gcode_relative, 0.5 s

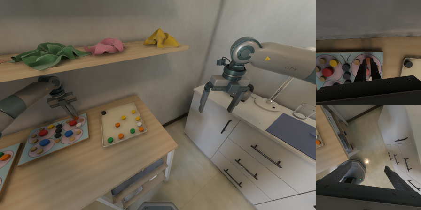R 515 -271 240, 0 0 -100, 0 -100 0, 128. L 644 592 49, 0 0 -100, 62 -78 0, 14. Base. Camera 140 2 585, 76 1 -65, 1 -100 0

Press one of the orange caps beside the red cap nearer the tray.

T1 G91 G1 X-0.7 Y-1.2 Z0.1
T2 G91 G1 X-0.3 Y-1.6 Z-15.9
